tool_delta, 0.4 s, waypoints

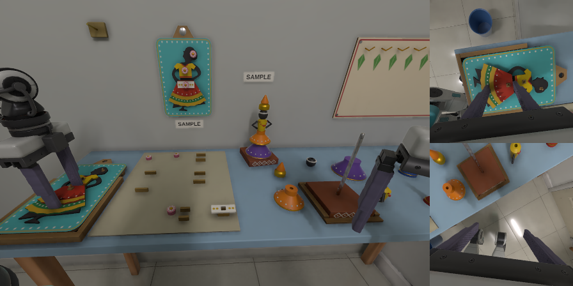R 294 240 152, 0 100 0, 81 0 -59, 128. L -379 299 331, 1 100 1, -4 -1 100, 66. Base. Head 36 26. Camera 334, 0 44 90, 100 0 0

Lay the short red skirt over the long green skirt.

R500500500 L500500501500500500509 B500500500
